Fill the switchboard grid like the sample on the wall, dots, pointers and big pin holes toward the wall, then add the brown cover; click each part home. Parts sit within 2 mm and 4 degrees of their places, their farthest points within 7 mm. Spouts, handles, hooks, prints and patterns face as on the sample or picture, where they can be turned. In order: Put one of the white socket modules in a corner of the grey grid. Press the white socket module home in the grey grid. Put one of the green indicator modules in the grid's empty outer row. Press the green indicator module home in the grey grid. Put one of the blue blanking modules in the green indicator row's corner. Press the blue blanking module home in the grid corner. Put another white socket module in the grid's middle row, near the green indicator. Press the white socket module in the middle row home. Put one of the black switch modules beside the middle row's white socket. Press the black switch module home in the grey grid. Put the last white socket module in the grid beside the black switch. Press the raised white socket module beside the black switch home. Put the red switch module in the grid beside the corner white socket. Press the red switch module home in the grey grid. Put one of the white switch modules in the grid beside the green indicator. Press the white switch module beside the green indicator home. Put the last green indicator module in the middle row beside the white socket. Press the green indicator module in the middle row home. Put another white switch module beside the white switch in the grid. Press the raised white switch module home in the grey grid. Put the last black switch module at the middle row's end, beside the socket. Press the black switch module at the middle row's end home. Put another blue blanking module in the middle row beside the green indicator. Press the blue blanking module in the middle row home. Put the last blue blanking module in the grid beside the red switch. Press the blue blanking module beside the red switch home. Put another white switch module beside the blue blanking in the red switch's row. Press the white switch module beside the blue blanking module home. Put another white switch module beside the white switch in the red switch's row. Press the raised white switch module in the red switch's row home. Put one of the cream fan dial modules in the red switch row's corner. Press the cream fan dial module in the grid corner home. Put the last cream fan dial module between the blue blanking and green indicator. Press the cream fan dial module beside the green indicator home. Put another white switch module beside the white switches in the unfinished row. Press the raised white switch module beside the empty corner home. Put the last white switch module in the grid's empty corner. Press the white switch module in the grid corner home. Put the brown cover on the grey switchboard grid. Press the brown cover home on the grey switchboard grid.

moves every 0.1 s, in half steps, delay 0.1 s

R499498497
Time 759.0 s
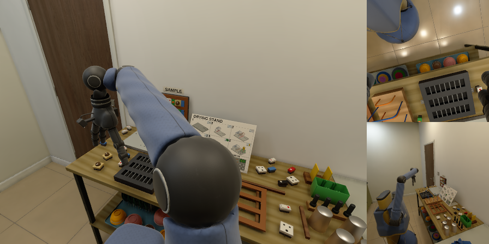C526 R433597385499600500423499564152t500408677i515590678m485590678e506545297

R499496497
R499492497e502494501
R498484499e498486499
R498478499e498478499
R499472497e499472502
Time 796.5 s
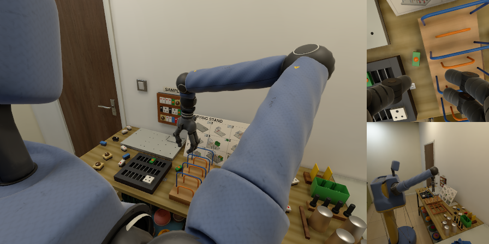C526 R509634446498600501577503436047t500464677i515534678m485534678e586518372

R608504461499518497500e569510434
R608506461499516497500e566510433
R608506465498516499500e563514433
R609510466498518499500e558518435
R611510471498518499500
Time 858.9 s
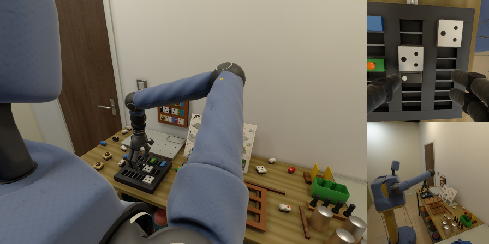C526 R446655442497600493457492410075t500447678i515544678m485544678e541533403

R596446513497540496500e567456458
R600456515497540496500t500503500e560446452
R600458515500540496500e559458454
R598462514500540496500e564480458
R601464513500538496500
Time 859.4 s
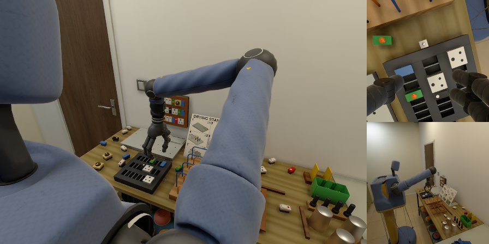C526 R471641445497600493428493431069t500453677i515545678m485545678e559521392

R601464513500540496500e551472457
R601464513498540495500e540456453
R598462514500540496500e539464455
R598462514500540496500
R601464513500540496500
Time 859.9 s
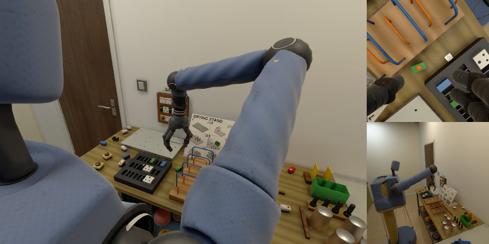C526 R498632449497600494408495461069t500454677i515545678m485545678e574513379

R603464514500540496500e535476457
R601464513500538496500e522462457
R599462512500538496500e523470460
R600466511500540496500e534492464
R604470508500540496500e538502465
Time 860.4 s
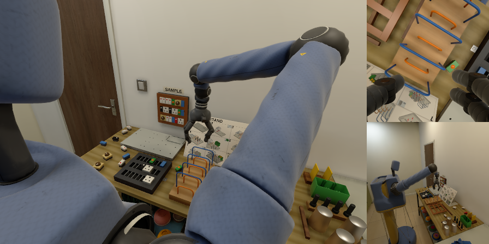C526 R525623452497600495400497496069t500454677i515545678m485545678e584507367

R606472507500540496500e537504467
R605474502500540496500e534506468
R603476501500540496500e531502466
R605478497500540496500e517484466
R604480495500538496500e515482467
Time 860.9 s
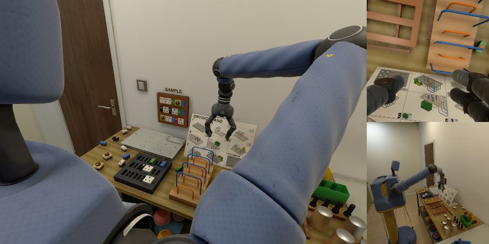C526 R554617454498600496405499532069t500454677i515545678m485545678e594507357

R605480493502538496500e523496469
R606484494502540496500e530512473
R609484493502540496500e529514479
R606486494500540496500e525516481
R605484493500540496500e521516486
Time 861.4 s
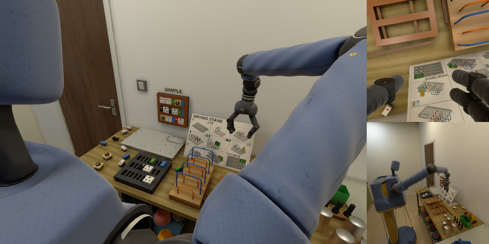C526 R582613453498600498423500563069t500454677i515545678m485545678e600505347

R603486492500540496500e520518488
R605488493502540496500e520520492
R605504493501540498500e520528497
R599524495501538498500e521538504
R580554498502538496500e524550510
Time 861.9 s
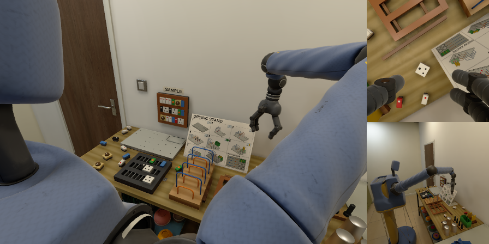C526 R613612451498600499454500589069t500454677i515545678m485545678e607511343

R555580501500540496500e527564514
R528598503502540496500e528570516
R506604505502538496500e524570515
R493608505501526498500
R487610504501512498500
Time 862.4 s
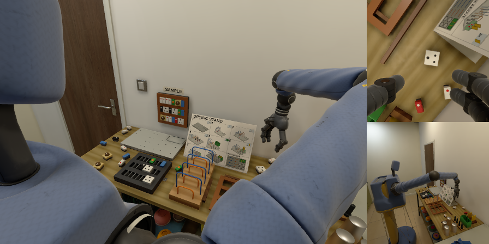C526 R624632452499600499484501599069t500454677i515545678m485545678e612524345

R487612504503504499500
R487610504
R489594503
R489574503
R492538503
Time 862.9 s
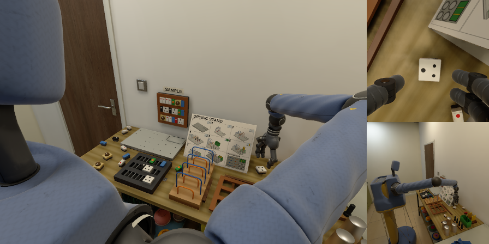C526 R622661453500600499490500599069t500454677i515545678m485545678e616541349

R496510500
R496496498
hold
hold
hold
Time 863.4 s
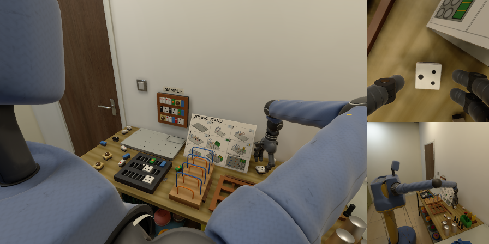C526 R621666454500600500490500599069t500454677i515545678m485545678e617544350

R497510501t500505500i500495500m500495500
R499522502
R498528499t500505500i500495500m500495500
R498524499t500505500i500495500m500495500
R496516498t500505500i500495500m500495500
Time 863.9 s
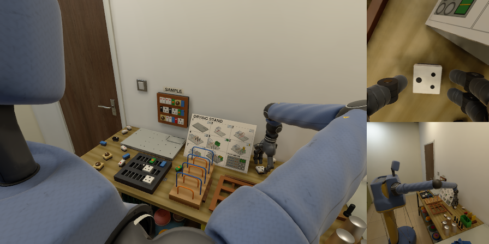C526 R622671454500600500490500599060t500458677i515541678m485541678e617547351

R496508498t500505500i500495500m500495500
Rt500506500i500495500m500495500
R498498499t500506500i500495500m500495500
Rt500506500i500495500m500495500
Rt500506500i500495500m500495500
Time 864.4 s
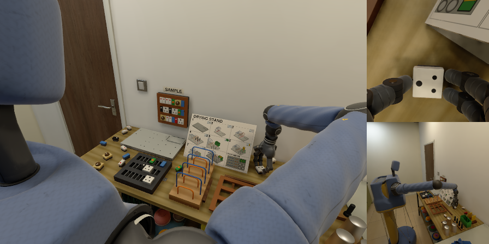C526 R622673454500600500490500599045t500466677i515533678m485534678e617548351

Rt500501500i500499500m500499500
Rt500508498i500495499m500494499
Rt500516495i500489497m500489497
Rt500522492i500484495m500483495
R496496498
Rt500521492i500483495m500483495
Rt500521493
R496496498
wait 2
R505454496e494478504
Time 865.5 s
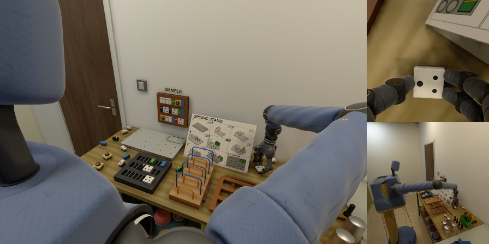C526 R621673454500600500490500599039t500470676i515532678m485532678e617549351

R512410490e495454493
R514380489e495442484
R512382486500496500500e494448486
R504382488498482499500e488444489
R490386488498468499500e484442492
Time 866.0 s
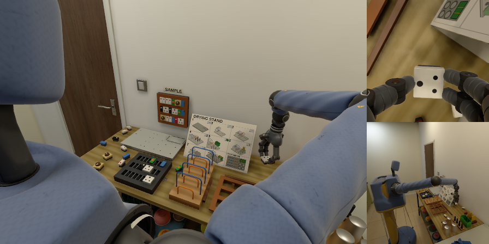C526 R625650452500600501487499599039t500470676i515532678m485532678e617536346

R467392490498462499500e479438494
R445400490499460502500e479440494
R421418491499460502500
R403440493498460499500
R390462496498460499500
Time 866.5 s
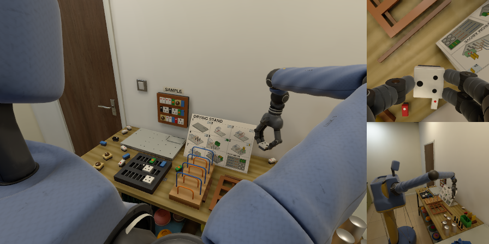C526 R612626449500600501454499589039t500470676i515532678m485532678e613520341

R385478497499458502500e476476517
R384488499499460502500e475478519
R383492496499460502500e474484525
R382494498499460502500e475488528
R384496499499460502500e473490531
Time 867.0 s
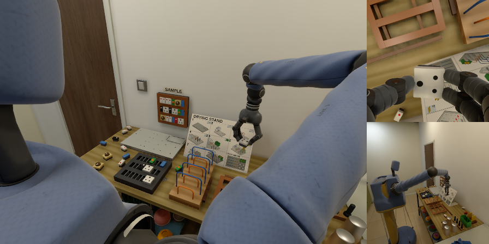C526 R583622449501600500425500566039t500470676i515532678m485532678e607512344

R383496501499460502500e469488534
R384496499499460502500e467488535
R382498498501460503500e466490536
R384500499502460501500e462492539
R384502499500460500500e459492542
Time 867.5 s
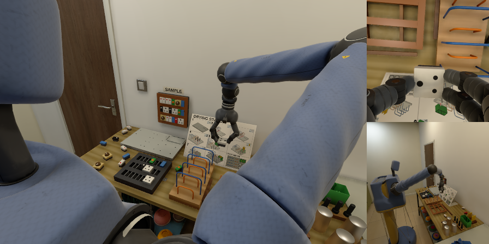C526 R553622449500600500406500535039t500470676i515532678m485532678e598507352

R383502501499460502500e454494546
R382504503499460502500e452494545
R385506502499460502500e450496546
R384506504501460503500e447498547
R384506504501460503500e444498548
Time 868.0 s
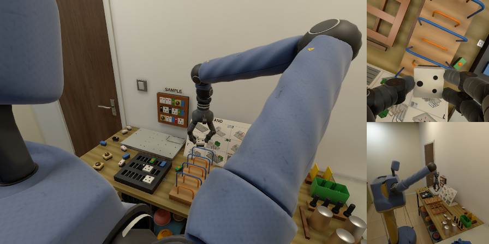C526 R523624450501600500400501499039t500470676i515532678m485532678e584504364

R386510503502460501500e439500550
R385510504500460500500e433500551
R385512504500460500500e432502550
R383512505501460503500e428504549
R384512504501460503500e427504546
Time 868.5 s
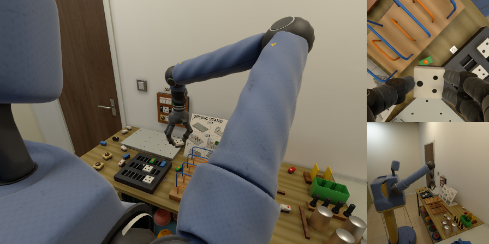C526 R494627451501600500407501464039t500470676i515532678m485532678e567502376

R385512504501460503500e421504545
R385514504502460501500
R386518503500460500500
R386522503500460500500
R389530502501460503500e415518540
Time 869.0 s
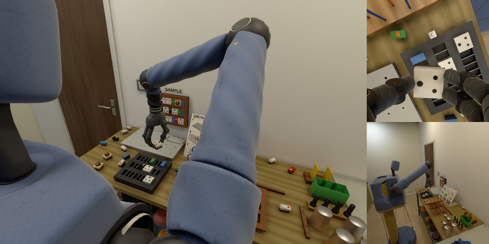C526 R465631453501600500426500433039t500470676i515532678m485532678e545502388

R395542503501460503500e416524538
R404556498502460501500e420532538
R420574495502460501500e429542538
R438586493502462501500e444548534
R464586491501474503500e466552532
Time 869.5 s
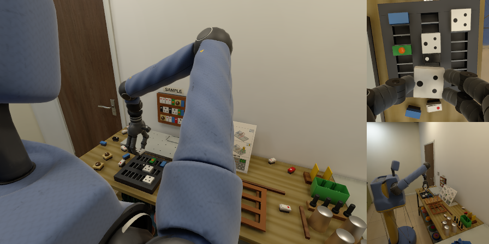C526 R440647453501600500455500411039t500470676i515532678m485532678e523508397

R482572491501488503500
R496540494
R500512496
hold
hold
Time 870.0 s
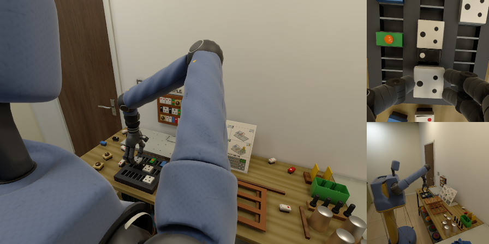C526 R437659452500600500463500407039t500470676i515532678m485532678e518517402

hold
R498498499
hold
R501500498
hold
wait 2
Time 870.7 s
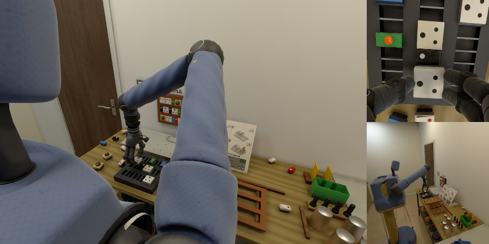C526 R437659452500600500463500407039t500470676i515532678m485532678e518517402

R497500501499500497500
R494504504497502496500
R495514502
R497520501
R501520498
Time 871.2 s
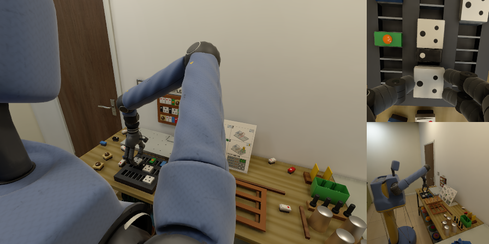C526 R436662453501600498462499408039t500470676i515532678m485532678e516519403

R501518498
R499516497
R498516499
R498522499
R498528499
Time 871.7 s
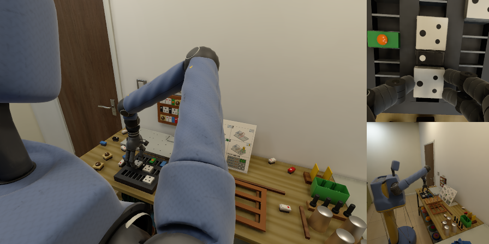C526 R437667453501600498462499408039t500470676i515532678m485532678e516522405

R498522499
hold
hold
R498504499t500510497i500491498m500491498
R496498498t500501500i500499500m500500501
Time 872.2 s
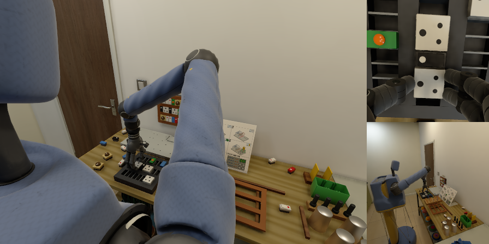C526 R437669453501600499462500408039t500470676i515532678m485532678e515524406

R496496498t500498500i500501500m500501500
R496490498t500497500i500503500m500503500
R497468496497500501500t500496500i500503500m500503500e499482493
R497448489495500502500i500503500m500503500
R486454457493500505500t500496500i500501500m500501500
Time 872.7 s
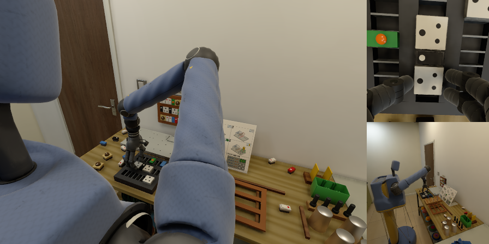C526 R436665453501600498462498408047t500466676i515536678m485536678e516523405

R474476428489500508500t500497500
R480496447t500497500
R493508483495500502500
R499516502
R500522504
